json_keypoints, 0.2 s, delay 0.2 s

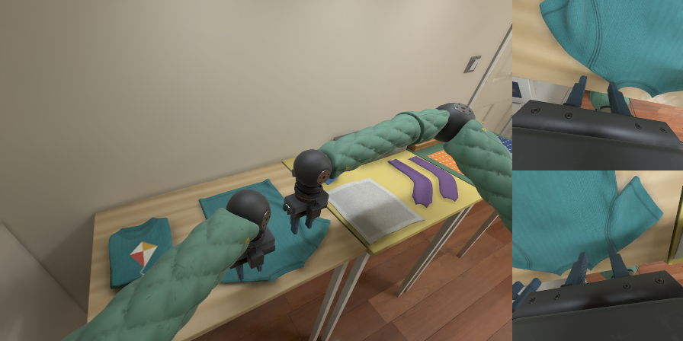R 645 -49 922, 0 0 -100, -26 -97 0, 38. L 646 144 905, 0 0 -100, -26 -97 0, 39. Base. Camera 384 352 1464, 61 -52 -60, -65 -76 1
{"right": {"points": [645.3, -48.6, 1041.8, 652.4, -20.3, 921.8, 637.4, -76.7, 921.9]}, "left": {"points": [646.2, 144.0, 1025.0, 638.0, 115.2, 905.0, 653.4, 172.6, 904.9]}, "base": [0.0, 0.0, 0.000]}

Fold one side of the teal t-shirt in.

{"right": {"points": [737.4, -54.3, 1061.3, 744.6, -26.0, 941.3, 729.6, -82.4, 941.3]}, "left": {"points": [666.6, 159.0, 1045.9, 658.4, 130.4, 925.9, 673.8, 187.9, 925.9]}}
